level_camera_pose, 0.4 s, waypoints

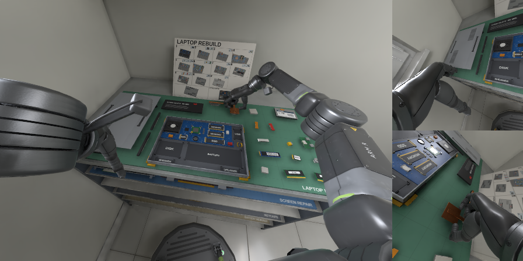R 211 440 549, 0 100 0, -99 0 15, 25, tips 16 19 107, 17 74 108, 6 43 69, -10 40 61, -21 40 55. L -195 286 171, 0 100 0, 59 1 -81, 96, tips 15 12 123, 21 -106 124, 4 -106 125, -13 -107 122, -28 -104 102. Base. Head -11 41. Camera 458, 2 75 67, 100 -2 0
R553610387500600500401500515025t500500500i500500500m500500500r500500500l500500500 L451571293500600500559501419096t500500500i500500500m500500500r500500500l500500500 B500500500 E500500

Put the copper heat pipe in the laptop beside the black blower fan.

R551605386500600500401500515010t500504499i501495499m500500496r500500497l500501497
